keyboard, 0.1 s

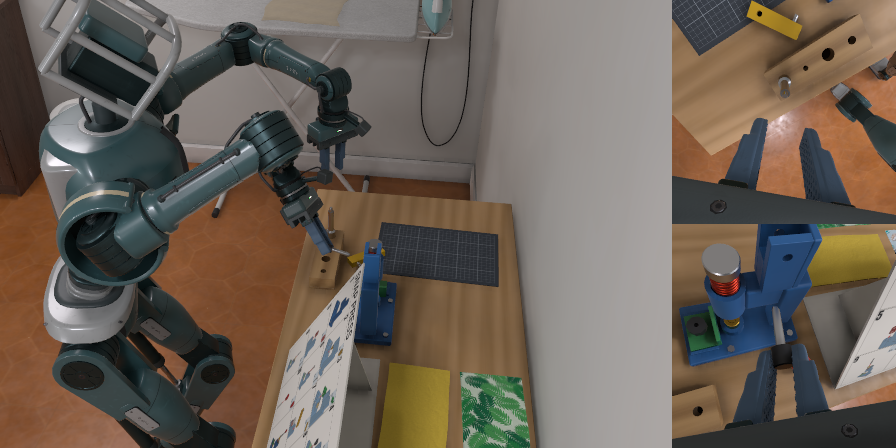R -17 981 1193, 49 77 -41, -22 -34 -91, 15. L -4 935 1429, -1 100 0, -79 -1 -62, 29. Base. Camera 1173, 0 61 79, 100 -1 0

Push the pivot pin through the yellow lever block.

R> d6 r3 s8 k3 q3 l2 x15
